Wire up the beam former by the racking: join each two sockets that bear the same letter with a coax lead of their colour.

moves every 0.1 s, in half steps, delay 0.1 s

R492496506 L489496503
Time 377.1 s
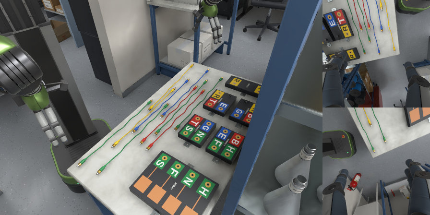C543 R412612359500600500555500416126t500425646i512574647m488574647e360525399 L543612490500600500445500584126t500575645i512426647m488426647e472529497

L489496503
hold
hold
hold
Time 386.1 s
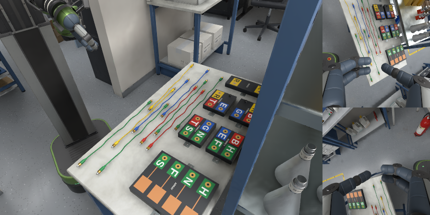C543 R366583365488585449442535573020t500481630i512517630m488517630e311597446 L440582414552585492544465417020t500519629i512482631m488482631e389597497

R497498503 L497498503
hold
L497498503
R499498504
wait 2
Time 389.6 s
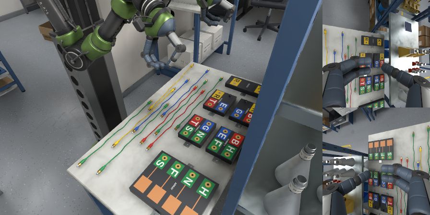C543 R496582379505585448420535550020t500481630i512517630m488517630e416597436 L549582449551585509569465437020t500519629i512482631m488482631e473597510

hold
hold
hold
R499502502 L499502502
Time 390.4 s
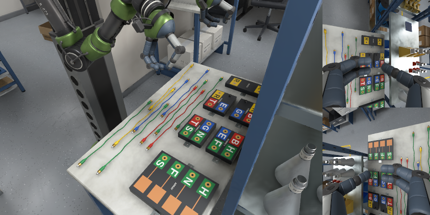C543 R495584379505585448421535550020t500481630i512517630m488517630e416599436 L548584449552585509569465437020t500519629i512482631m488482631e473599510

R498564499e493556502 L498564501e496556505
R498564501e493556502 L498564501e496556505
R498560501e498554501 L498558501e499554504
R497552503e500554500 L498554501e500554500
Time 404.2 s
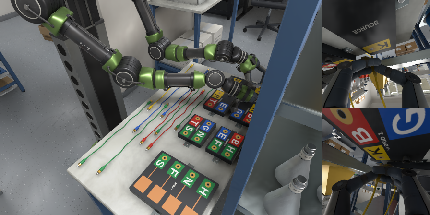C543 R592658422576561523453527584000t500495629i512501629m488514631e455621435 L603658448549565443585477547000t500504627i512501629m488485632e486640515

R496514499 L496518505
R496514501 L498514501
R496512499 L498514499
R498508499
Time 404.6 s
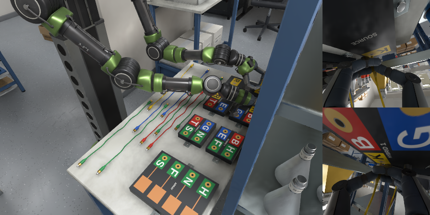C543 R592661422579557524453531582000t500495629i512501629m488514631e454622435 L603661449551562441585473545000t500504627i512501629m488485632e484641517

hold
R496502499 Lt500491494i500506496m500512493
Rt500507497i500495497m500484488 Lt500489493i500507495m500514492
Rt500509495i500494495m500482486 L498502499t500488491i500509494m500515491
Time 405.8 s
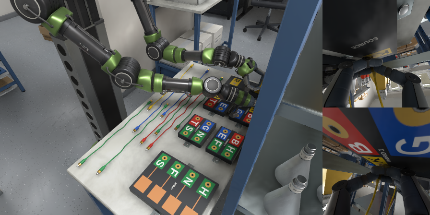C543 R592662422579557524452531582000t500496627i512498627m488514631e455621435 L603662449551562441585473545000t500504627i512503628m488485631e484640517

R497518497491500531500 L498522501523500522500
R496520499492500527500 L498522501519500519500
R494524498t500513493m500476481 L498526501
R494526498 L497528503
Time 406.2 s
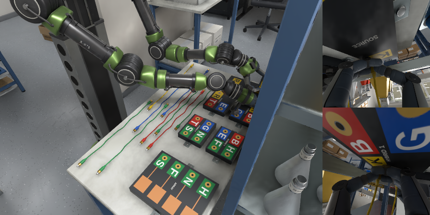C543 R592664422570568521448528581000t500496628i512498627m488514631e459617435 L603663449545572447587476542000t500504626i512503628m488485631e488639514

R494530498 L495534503t500484488m500521487
R494536498 L497538503t500483487m500520489
R494542498t500518485m500480489 L497540503
L497542503
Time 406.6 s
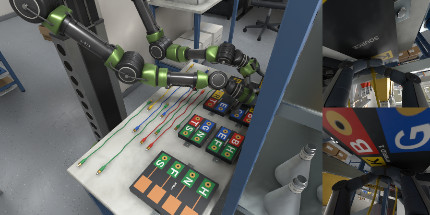C543 R592664422569570521448527581000t500496628i512498627m488514631e461616435 L603664449544573448588476542000t500504626i512503627m488485631e489638514

hold
R495528496 L497526503
R493506496 L497506503
R493498496 L497498503
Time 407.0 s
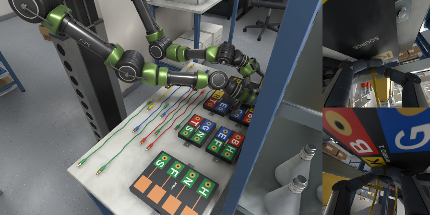C543 R592664422568570521448527581000t500496627i512498626m488515631e461615435 L603664449544573448588477542000t500504626i512504627m488485631e490638513

hold
hold
R492498500
L495498503
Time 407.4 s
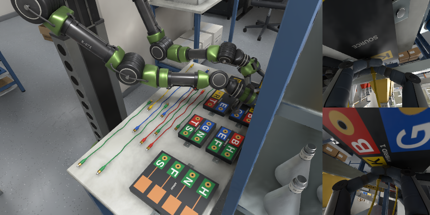C543 R592664422567571521447526581000t500497627i512498626m488515632e460617435 L603664449543575449588478542000t500503626i512503627m488485631e489639514

hold
hold
hold
hold
L495502503510500507500
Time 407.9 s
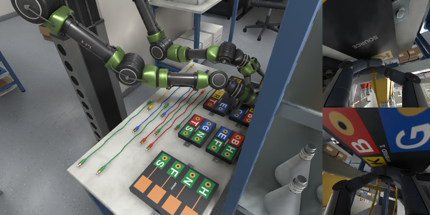C543 R592664422568571521448527581000t500497627i512498626m488515632e459617435 L603664449543575449588477542000t500503627i512503628m488485631e489639514

L495506503517500514500
L495514503517500514500
L494520505
L494526505
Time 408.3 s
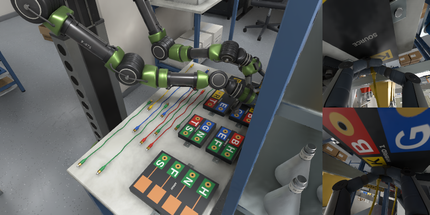C543 R592664422568571521448527581000t500497627i512498626m488515632e459617435 L603664449539580454589479540000t500503626i512503628m488485631e491637512

L492532506
L493534504
L493540504
L493546504
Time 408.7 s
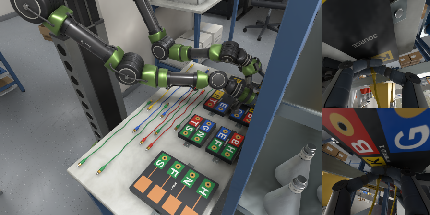C543 R592664422568571520448527581000t500497627i512498627m488515632e459617435 L603665449539580454589479540000t500503626i512503627m488485631e492637512

L494552505
Rt500517486m500479487
L494548506
L494524506
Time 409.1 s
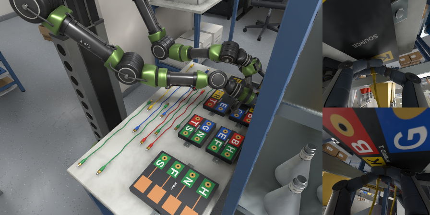C543 R591664422568571520448527581000t500496628i512498627m488515632e460616435 L603665449539580454589480540000t500504626i512504627m488485631e492637511

L494502506
L494498506
L493498504
L493498504502502499500
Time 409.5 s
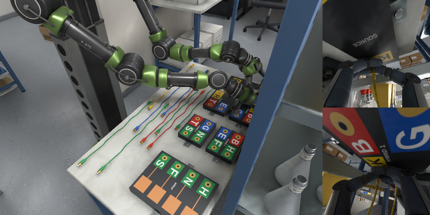C543 R592664422568571521448527581000t500497627i512498627m488515632e459617435 L603665449538581455590480540000t500503626i512503627m488485631e493637511

hold
hold
hold
hold
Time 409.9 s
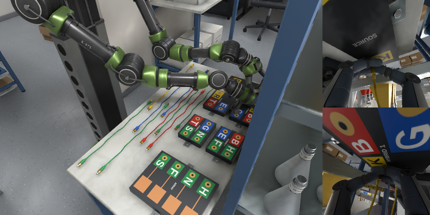C543 R592664422568571521448527581000t500497627i512498627m488515632e459617435 L603665449538581455590480539000t500503627i512503628m488485631e492637511

Rt500516487i500492494m500480487 Lt500484487i500510493m500519489
Rt500508494i500496497m500489494 L493498504t500492494i500505496m500510495
R494498500t500499500i500499500m500499500 Lt500501500i500501500m500501500
R492498500t500498500i500501500m500501500 L492496506t500502500i500499499m500499500
R492496498t500497500i500502500m500503500 L494496505t500503500i500498499m500497500
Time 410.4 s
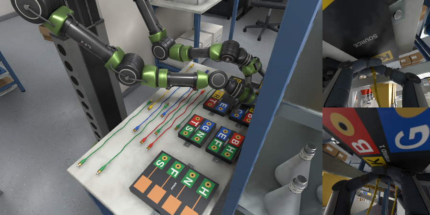C543 R592664422568571520447527581000t500495628i512499628m488515633e459617435 L602665449538581456590480539000t500505627i512502629m488485632e492637512

R494494498t500497499i500504499m500504499 L497494503t500503500i500497499m500495500
R492492500t500490501i500514501m500508499 L495492503t500509501i500486500m500492499
R480488502t500488502i500516502m500506499 L489488507t500511502i500485501
R467484506i500514503m500502499 L481488513t500510502i500485502m500498499
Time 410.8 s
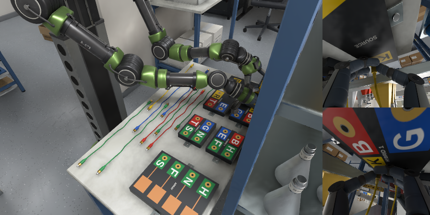C543 R591663422567571520447527581007t500489628i512507628m488520632e458618435 L602664450538581456590480539006t500510627i512495628m488479631e492637512

R453482511494500505500m500497499 L476486518506504500500m500503500
R441478515489500509500t500498500 L472484523515510500500t500503501m500505500
R432476517480502517500t500499500 L469482526525518501500
R424474516474502523500m500498500 L466480529532524504500
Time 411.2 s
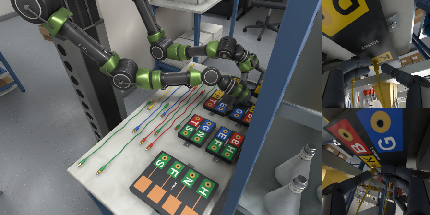C543 R583660423565574518447528580019t500482629i512517630m488519631e452624437 L598662453536583458591478536019t500518629i512483630m488480631e489638513

R420474515470504529500 L465478531539530504500
R417474512468504530500 L463478533541532504500
R415476510468504530500 L463478533541532504500
R416478508468502530500 L463480533541530504500
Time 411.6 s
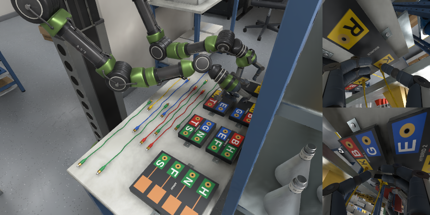C543 R570657425554584503444533576019t500481629i512517630m488518631e446629440 L593659459529591472596475515019t500518629i512483630m488482631e489639514

R415480505468502530500 L463480533541530504500
R415482503468502530500 L463482533543530503500
R415484499468504530500 L463482533542532505500
R416486495468504530500 L463482533541532504500
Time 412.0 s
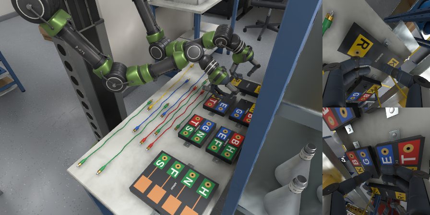C543 R556654426539591486439537570019t500481629i512517630m488518631e441632444 L587656465523597489597476493019t500518629i512483630m488482631e488639514

R416488493468504528500 L464484535541532504500
R415490491468504530500 L464486537541530504500
R416492487468504530500 L465488538541530504500
R417494485468504530500 L465488538541530504500
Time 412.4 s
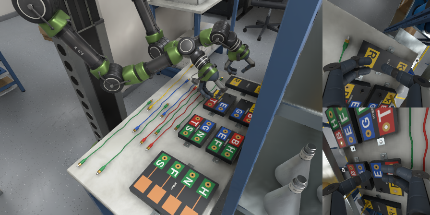C543 R542652424523592469434539564019t500481629i512517630m488518631e436634446 L581654471521597508594482470019t500518629i512483630m488482631e487639514

R418498481468504530500 L467490538541530502500
R416500480468502530500 L467494540541530502500
R417502477468502530500 L470498543541530504500
R418504475468504528500 L472502544541532504500
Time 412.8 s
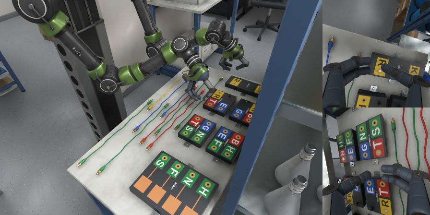C543 R529652421508587452428538558019t500481629i512517630m488518631e431637448 L576652478522594527587493452019t500518629i512483630m488482631e484640514

R421508472468504528500 L478506544542532505500
R421512470468504530500 L482514545542532505500
R423516466466504529500 L489522543541530504500
R425520464466504529500 L497530537541530502500
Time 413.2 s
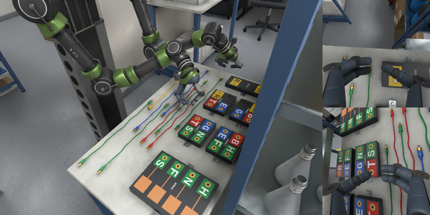C543 R515653416493577437423536553019t500481629i512517630m488518631e424639448 L573654486526586544577509437019t500518629i512483630m488482631e481641516

R435524467466504527500 L502532528541530502500
R446526473468502528500 L504532520541530502500
R460530479473502525500 L505530512537528503500
R473528485476502522500 L504524507529522502500
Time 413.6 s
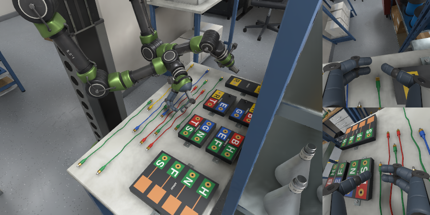C543 R505656410481562424419533548019t500481629i512517630m488518631e417642447 L574659491534574558565526428019t500518629i512483630m488482631e477642518

R484520491485502514500 L501516502518514501500
hold
R496502499
hold
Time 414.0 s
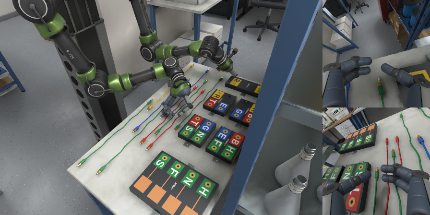C543 R502659408475553419416530546019t500481629i512517630m488518631e416642447 L574662491538568563559535427019t500518629i512483630m488482631e476643519

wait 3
R500500500
hold
hold
R498500501
hold
hold
R524508484
R549518471
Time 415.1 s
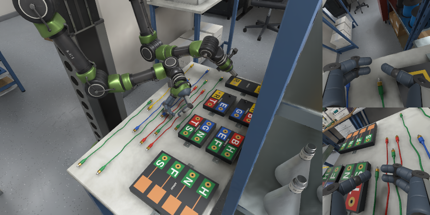C543 R502660409475553419416531546019t500481629i512517630m488518631e416642447 L574662491538568562559534427019t500518629i512483630m488482631e476643519

R559528466
R548532473
R525526480500500500500 L495500494500502500500
R506516487 L488498490
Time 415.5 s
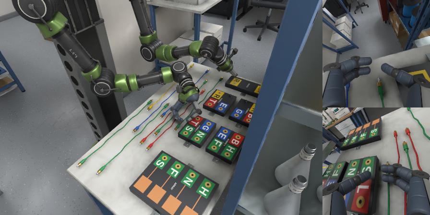C543 R511665404475553419416530546019t500481629i512517630m488518631e424640447 L574662491538568562559534427019t500518629i512483630m488482631e476643519

R489506482 L484498485500504500500
R477502474 L482498484
R469500463 L482500484500504500500
R468498461 L484500483
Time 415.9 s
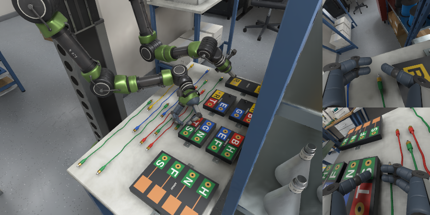C543 R510666400475553419417530546019t500481629i512517630m488518631e424640446 L572662489539568562557534426019t500518629i512483630m488482631e475643519

R474494469 L484500483
R484488483 L484500483500502500500
R494484494501498502500 L484500485500504500500
R498484499504496507500 L484502485
